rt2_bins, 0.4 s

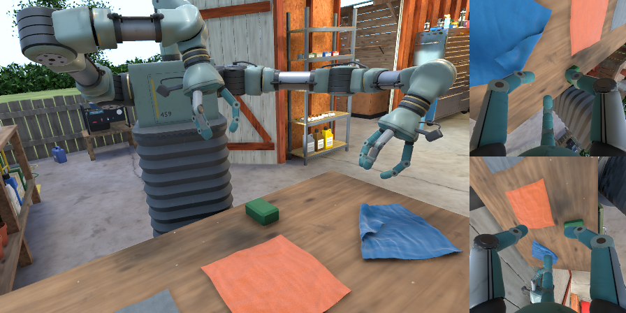R 442 75 282, 29 13 -95, -84 51 -19, 64, tips 0 -45 146, 33 19 146, -33 19 146. L 509 443 160, -4 -55 -83, 52 -72 45, 53, tips 0 40 147, 28 -16 147, -27 -16 147. Camera 1052 -10 428, -93 19 -33, 22 97 -8

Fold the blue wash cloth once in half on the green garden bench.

0 126 137 108 123 107 194 135 128 130 128 131 130 128 125 130 128 128 134 113 151 125 121 210 128 121 126 121 132 125 134 132 126
